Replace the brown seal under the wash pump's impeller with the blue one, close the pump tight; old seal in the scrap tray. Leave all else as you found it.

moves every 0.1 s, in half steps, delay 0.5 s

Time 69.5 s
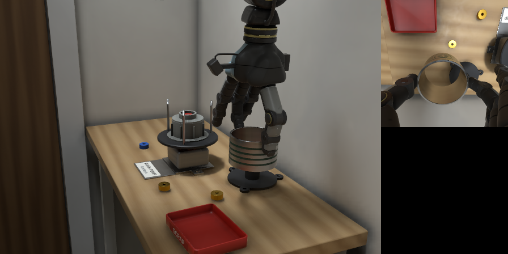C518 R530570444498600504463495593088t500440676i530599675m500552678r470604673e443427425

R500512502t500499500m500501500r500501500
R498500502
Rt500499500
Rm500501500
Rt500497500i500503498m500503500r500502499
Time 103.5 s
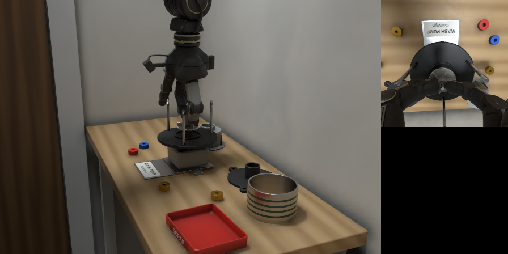C518 R497577491499600504471496596010t500479658i530625657m500513660r470625657e432423444

Ri500492505r500492505
R500492500i500492505r500493504
R500480500i500492505r500493504
R500462500i500492504r500494503
R500450502
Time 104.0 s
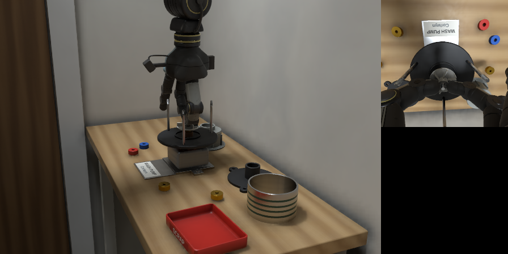C518 R497577491499600504471496596010t500480658i530612667m500514660r470612667e432423444

R498456524i500496502r500496502
R493472554i500497501r500496502
R489500579
R487524593
R488540595e524530563
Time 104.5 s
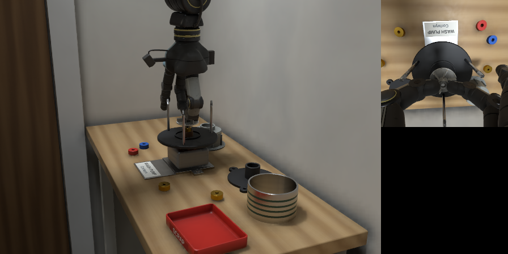C518 R497573491499600504471496596010t500480658i530600674m500514660r470601674e429422443

R488546595502500500500e524534565
R487548593
R487552591
R487554589
R488558587
